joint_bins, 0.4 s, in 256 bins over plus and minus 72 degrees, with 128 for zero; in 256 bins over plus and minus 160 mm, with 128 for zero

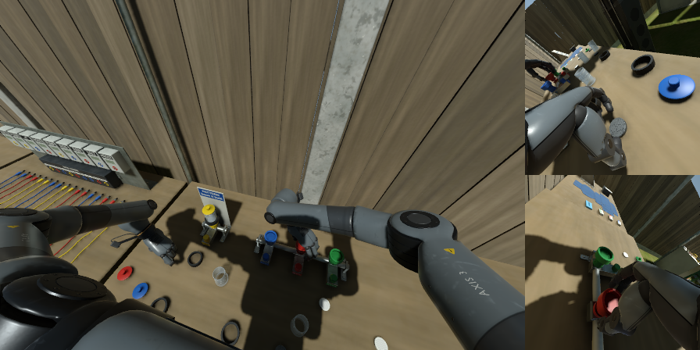R joints 71 15 -96 74 87 -99 -164, 478 -39 103, 1 0 -100, -51 -86 0, 58, tips 17 9 123, 27 84 125, 6 84 124, -16 84 121. L joints 19 78 -64 72 135 -63 -133, 302 492 20, -1 -2 -100, 18 98 -2, 30, tips 18 -14 108, 27 -78 109, 6 -44 75, -13 -40 67. Torso joints 836. Base. Camera 129 24 776, 70 21 -68, 29 -96 0

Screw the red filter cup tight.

128 128 129 128 129 128 129 108 128 134 128 127 123 128 128 123 128 129 121 128 128 128 128 128 128 128 128 79 128 128 128 128 128 128 128 128 128 128 128 128 128 128 128 128
